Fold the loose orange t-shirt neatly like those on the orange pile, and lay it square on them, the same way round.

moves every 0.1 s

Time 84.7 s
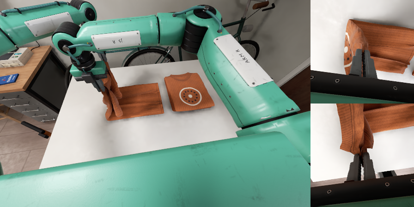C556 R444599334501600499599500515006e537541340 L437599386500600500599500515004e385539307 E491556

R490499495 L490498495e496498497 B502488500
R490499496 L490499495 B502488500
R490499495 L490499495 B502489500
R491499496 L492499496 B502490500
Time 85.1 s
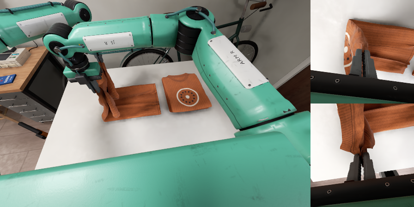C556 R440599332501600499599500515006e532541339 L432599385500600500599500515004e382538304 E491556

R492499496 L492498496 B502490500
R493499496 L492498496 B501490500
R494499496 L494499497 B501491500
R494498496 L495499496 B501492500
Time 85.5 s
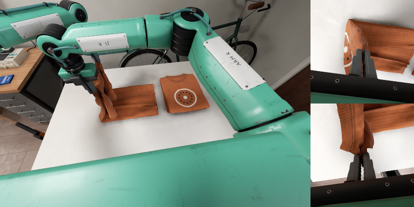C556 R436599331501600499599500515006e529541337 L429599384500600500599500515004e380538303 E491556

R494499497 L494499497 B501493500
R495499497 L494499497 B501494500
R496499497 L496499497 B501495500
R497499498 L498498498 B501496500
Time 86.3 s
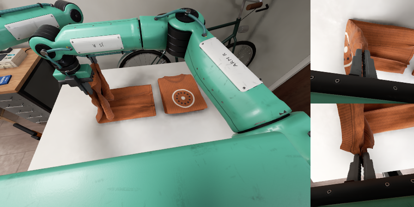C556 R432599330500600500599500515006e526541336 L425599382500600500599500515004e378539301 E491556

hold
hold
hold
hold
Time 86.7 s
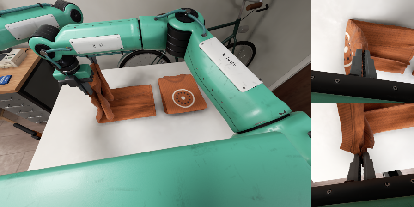C556 R432599330500600500599500515006e526541336 L425599382500600500599500515004e378539301 E491556

hold
hold
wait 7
R501499504 L501499502
R500499509 L500499505
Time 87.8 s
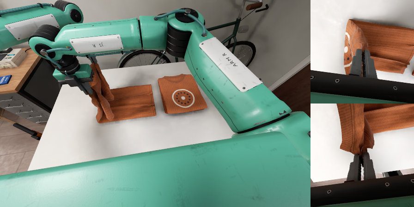C556 R432599331500600500599500515006e526542336 L425599383500600500599500515004e378539301 E491556

R500499513 L501499507
R500500515500500501500 L501499508
R500500516 L501500509500500501500
R500500516 L502500509
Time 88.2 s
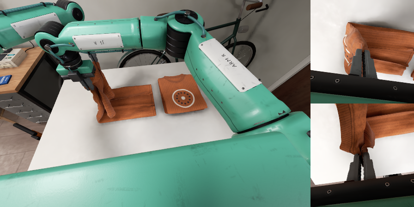C556 R432599337499600500599501515006e526542336 L425599387500600500599500515004e381540304 E491556

R501500516 L503500509
R503501516 L504501509
R504502515500500501500 L505502508500500501500
R506502513 L506502508
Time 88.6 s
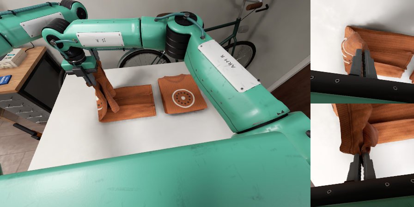C556 R432600344499600500599501515006e526544336 L426600391499600500599501515004e385541307 E491556

R508502509 L507502506
R509503506501500501500 L508503504500500501500
R509505505500500502500 L509505503
R510507504 L510507503500500502500
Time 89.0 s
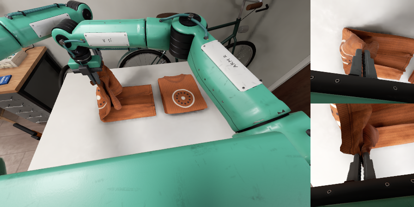C556 R435602348497600500599502515006e530545338 L429603394498600500599502515004e388542310 E491556

R510509504500500501500 L510509503
R511510504500500501500 L511510503e512503508
R510511503500500502500 L510510502500500501500
R509511502 L510509502
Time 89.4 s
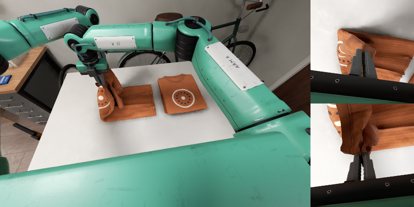C556 R439607350496600500599504515006e535547340 L433607395496600499599504515004e392543312 E491556

R509509502 L509509501500500501500
R507507501 L507508500
R504504501500500501500 L504504499500500501500
hold
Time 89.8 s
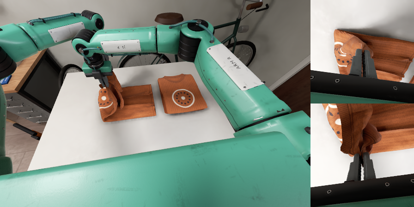C556 R442611351495600500599505515006e537550341 L436611396495600499599505515004e394545313 E491556

hold
hold
hold
hold
R502498499 L502498500
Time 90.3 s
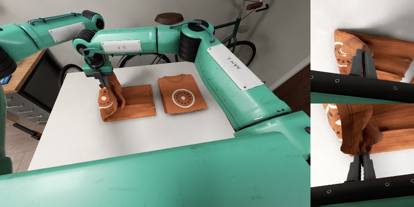C556 R442611351495600500599505515006e537550341 L436611396495600499599505515004e394544313 E491556

R503498500 L503498500
L503498500
hold
hold
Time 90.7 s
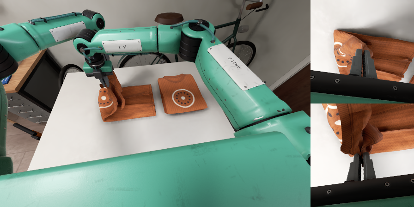C556 R442611352494600500599506515006e538549341 L436610396495600499599505515004e395544314 E491556

L501499498
hold
hold
R502499498
R503501496 L503501498
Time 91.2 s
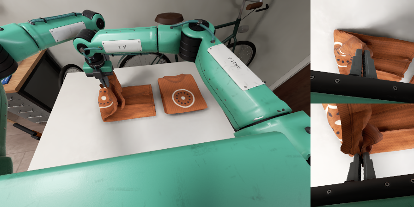C556 R442611351495600500599505515006e538549341 L436611396495600499599505515004e395544314 E491556

R505503494 L505503497500500501500
R507505493500500501500 L507504496
R509505492 L508505495500500501500
R510506491499500502500 L508506494500500501500
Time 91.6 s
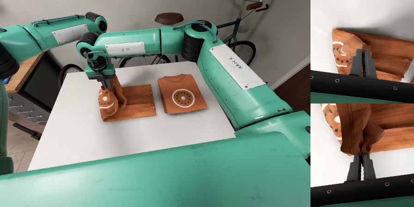C556 R444613349494600500599506515006e541550342 L438613395494600499599506515004e395545314 E491556

R509507490 L509506494500500502500
R510508490 L510507495
R512508490500500501500 L511508494500500502500
R513509489500500502500 L511509494
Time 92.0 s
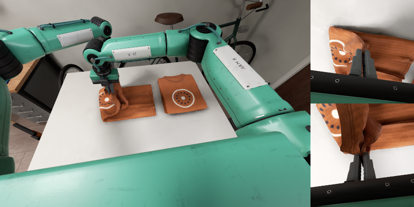C556 R448616345492600499599508515006e546552344 L442616393491600499599509515004e396546315 E491556

R514509488499500502500 L512509494500500502500
R514510488499500502500 L513509494
R514510489500500502500 L514509494500500502500e511502506
R515509488500500502500 L514509494499500502500
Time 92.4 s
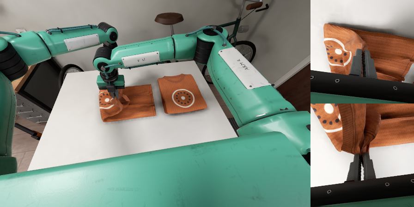C556 R454621340489599499598511515006e552555345 L447621391489599499598511515004e399548316 E491556

R516509488499500502500 L514509494500500502500
R515510489499500502500 L515509495500500502500
R515509490500500502500 L515509495500500502500
R515508491500499502500 L513509495500500502500
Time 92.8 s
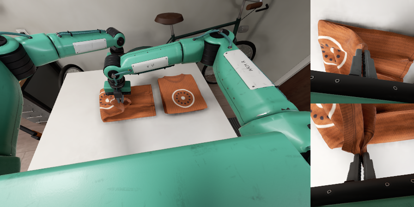C556 R460626336486599498598514515006e559557346 L453625389486599498598514515004e402549318 E491556

R514508491 L513508496500500502500
R513508491499500501500 L512506497
R511507492499500502500 L511506497500500502500
R510505494 L510505497
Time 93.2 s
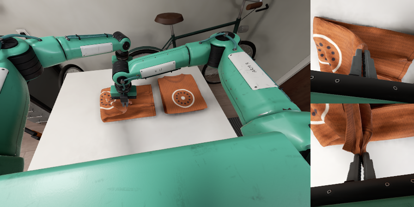C556 R465629333483599498597517515006e565560346 L458629387484599498598516515004e406551320 E491556

R509504494 L509504497
R506503496 L505502498
hold
hold
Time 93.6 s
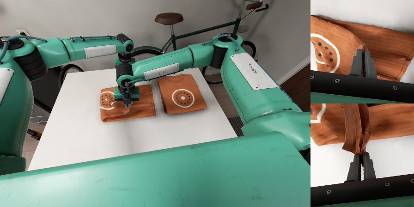C556 R468631332483599498597517515006e568561346 L460631387483599498597517515004e408552321 E491556

hold
R500499498500500501500
hold
hold
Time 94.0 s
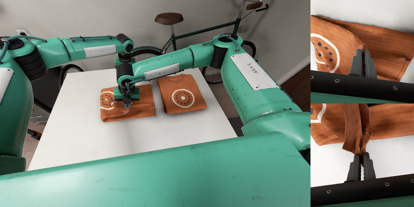C556 R467631332482598498597518515006e568561346 L460631387483599498597517515004e408552321 E491556

hold
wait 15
Le501509501
L501499499500500501500e499519500
Re501502500 L500500499e499524500
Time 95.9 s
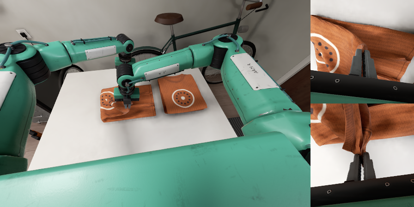C556 R467631332482598498597518515006e568561346 L461631387483598498597517515004e407555321 E491556

L499500499e500525500
R502498499 L501499499e500521499
R506499499500500501500 L505499500500500501500e507512502
R510500499499500502500 L509500501500500503500
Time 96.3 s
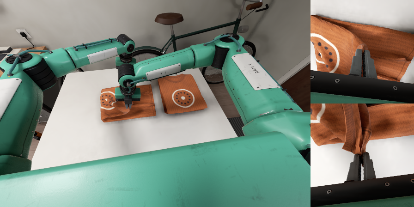C556 R469631332482598498597519515006e570561346 L462631387482598497597518515004e407563320 E491556

R513499500499500503500 L513499502500500504500
R515501499499500504500 L514501501500500504500
R515502500499500504500 L515502501499500504500
R514503501499500504500 L515502502499500504500
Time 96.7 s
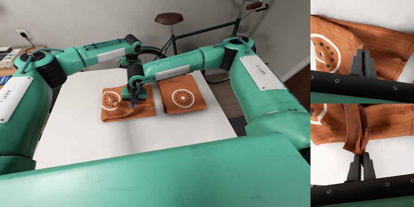C556 R475632333476597497596524514006e578563345 L468632388476597496596524515004e414563323 E491556

R515504501499500504500 L515504503500500504500
R516505501499500505500 L515505503500500505500
R516506502499500505500 L516505502500501505500
R516507502499499505500 L517506502500501505500
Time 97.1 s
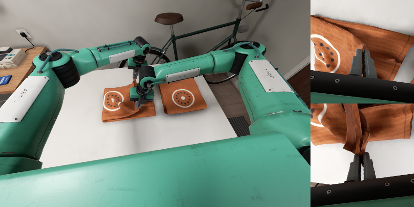C556 R481634334469595495594531514006e588566343 L474634389469595496594531514004e424565325 E491556

R516510502499499506500 L516509502500500506500
R516513503499500506500 L516512502499500506500
R516516504499500506500 L516515503499500506500
R514518504499500506500e523512490 L515518502500500506500
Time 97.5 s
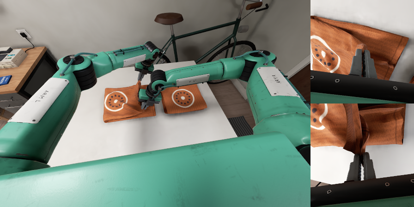C556 R489641336461592494591540514006e600572339 L481641391461592494591539514004e438569327 E491556

R513519503499500506500 L513518502500500506500
R511518503499500505500 L510518502500500506500
R509517503499500505500 L508517501500500505500
R506515502500500505500 L507515500500501504500
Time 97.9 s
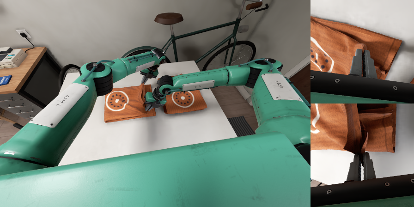C556 R493649338453588493587547513006e608577335 L486649392454588493587547513004e452575325 E491556

R505514501500500504500 L505513500500501504500
R504513501499500503500 L504513500500500504500
R503512501499500503500 L503512500500500503500
R502511501 L503509500500501502500
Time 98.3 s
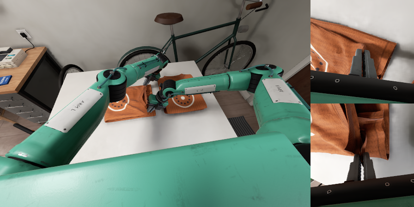C556 R495655339449586492585552513006e611582332 L488655393449586493585551513004e465580322 E491556

R501509500500500502500 L502507499501501502500e526517489
R500506500500500502500 L499507496500500502500e520519488
R500503499 L496505494e512512493
Le507503497
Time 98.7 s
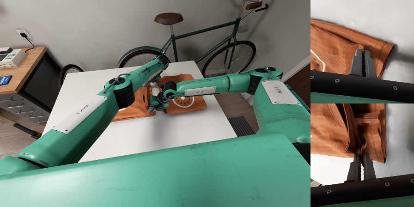C556 R495658339447585492584553513006e612584331 L489658393448585492584553512004e471586319 E491556

hold
hold
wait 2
R498499499 L496499497
R497500499
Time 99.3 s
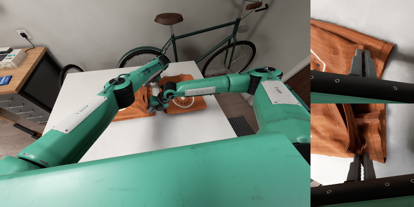C556 R495658339447585492584553513006e612584331 L488658393448585493584553512004e470587319 E491556

hold
R499499498 L499498497
hold
hold
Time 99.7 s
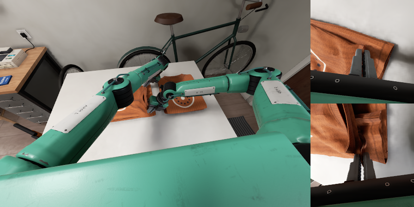C556 R495658339447585492584553513006e612584331 L488658393448585493584553513004e470587319 E491556

hold
hold
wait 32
R501501499 L499499499500500499500
R502502500 L500500500501500497500
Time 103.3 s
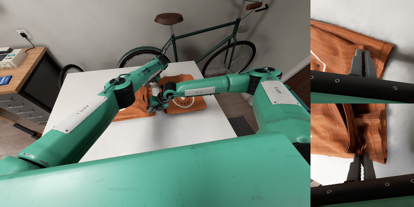C556 R495658339447585492584553513006e612584331 L489658393449585493585552512004e472586318 E491556

R503502500 L501500500501500496500
R502501500 L500500501501500496500
R502501500 L502500500501500497500
R503500499500500500505 L502499500501500497510
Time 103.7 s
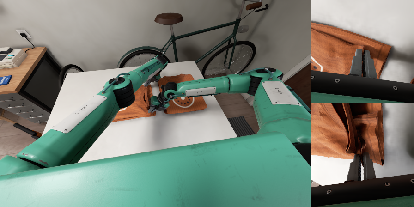C556 R497659340447585492584553513006e613584330 L490659395453588493587547513004e471586319 E491556

R504500499500500498500 L502499500501500496505
R503500500501500496506 L503499499501500495506
R503499501501500495500 L503499498501500494500
R504499500501500494510e494491506 L503499498501500494517
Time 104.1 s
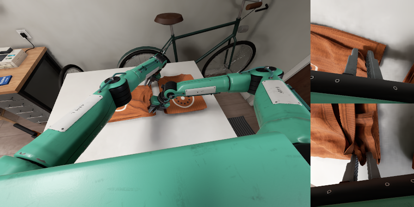C556 R499659341452588493587548513026e612583331 L491659395460591494590541514027e468586320 E491556

R505499499501500494500e494491506 L503499498501500495500
R504498499501500493507e493493506 L504498498501500494506
R503497499502500491500 L502497498501500493500
R501496500502500490505 L500496498501500492506e478499503
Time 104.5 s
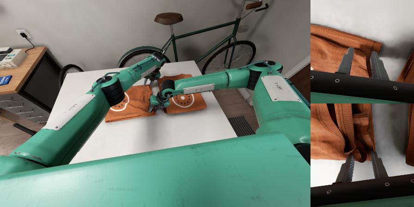C556 R500658341463593495592538514039e609579333 L493658395468595496594532514040e460587321 E491556

R500494499502500489500 L499494498501500491500
R499492499502500488500 L499492498502500491500
R499490499501500489500 L499491497502500491500
R498490499501500491500 L498490498501500492500
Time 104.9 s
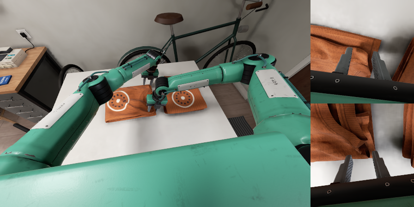C556 R500655341478597497596522514039e602574338 L493655395481598498597519515040e447587323 E491556

R496489498501500492500 L496489498501500494500
R495489498501500493500 L495489497501500494500
R494488498501499493500 L493488497501500494500
R493487498501500493500 L492487497501500494500
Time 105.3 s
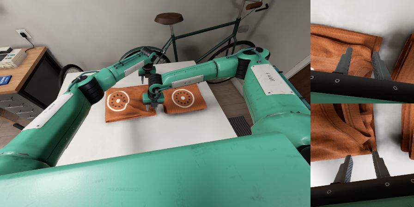C556 R498650340489599498598512515039e595570341 L491650395490599499598510515040e438588323 E491556

R491485498502500493500 L492485497501500494500
R491486498502500493500 L492485497500500494500
R495491498 L494490498500500496500
R498497498500500498500
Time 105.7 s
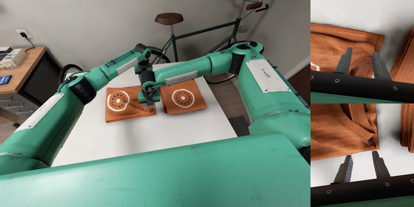C556 R496646340496600500599504515039e588566343 L488645394497600500599503515040e430587322 E491556

hold
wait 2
R500499499
L500499498
L501500498
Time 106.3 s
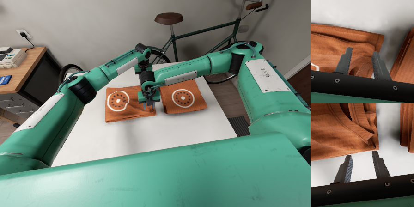C556 R496646340497600500599503515039e587566343 L489645394497600500599503515040e430587322 E491556

hold
L500499499
hold
hold
R502503499500500502506 L502502497500500502505
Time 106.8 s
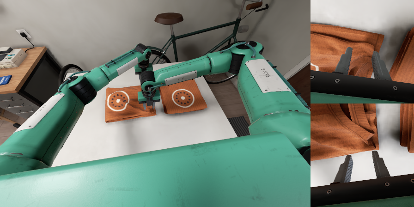C556 R496646340496600500599504515039e587566343 L489646394496600500599504515040e430587322 E491556

R503507499499500503513 L505506496500500503513
R505510499499500504500 L508510495500500504500
R505511500499500505509 L508511495499500505509
R503512499500500505500 L508512495499500505500
